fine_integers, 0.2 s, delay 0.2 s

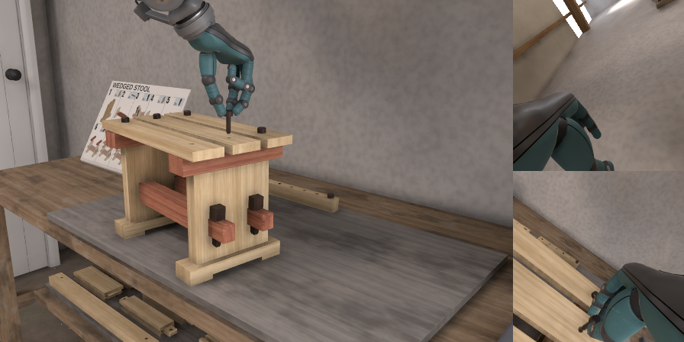R -65 -118 305, -5 -6 -100, 62 -79 2, 8, tips 15 34 124, 23 56 126, 6 58 125, -11 43 55. L 391 -264 987, 69 -72 0, 64 61 -47, 22, tips 16 -21 124, 15 -72 125, 7 -43 74, -10 -40 66. Base. Camera -875 -135 422, 96 -4 -27, -4 -100 0
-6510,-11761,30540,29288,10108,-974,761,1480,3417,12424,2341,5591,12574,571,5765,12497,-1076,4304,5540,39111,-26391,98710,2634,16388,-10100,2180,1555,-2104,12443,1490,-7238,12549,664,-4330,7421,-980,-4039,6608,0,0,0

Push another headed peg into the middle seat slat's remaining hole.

-6438,-11813,30021,29263,10094,-847,0,1657,4302,12189,2188,4899,12333,572,5474,12386,-1028,4265,5561,39121,-26399,98705,2634,16386,-10101,2180,1555,-2104,12443,1490,-7238,12549,664,-4330,7421,-980,-4039,6608,0,-1,0
